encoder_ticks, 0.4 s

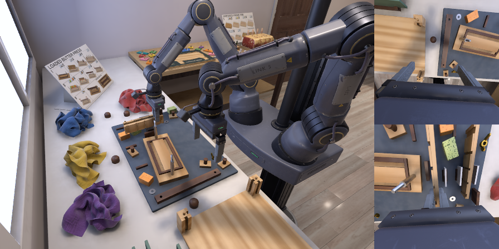R joints 7 30 -12 102 -19 44 -6, 444 -339 896, 0 0 -100, 2 -100 0, 11. L joints -25 27 1 96 -20 68 35, 439 79 1041, 0 0 -100, 0 -100 0, 110. Torso joints 528. Base. Camera 743 493 1486, -40 -71 -58, -88 48 2
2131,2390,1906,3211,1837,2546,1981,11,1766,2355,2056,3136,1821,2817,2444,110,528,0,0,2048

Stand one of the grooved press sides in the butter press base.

2100,2283,1934,3161,1846,2712,1913,0,1766,2355,2056,3136,1821,2817,2443,110,528,0,0,2048
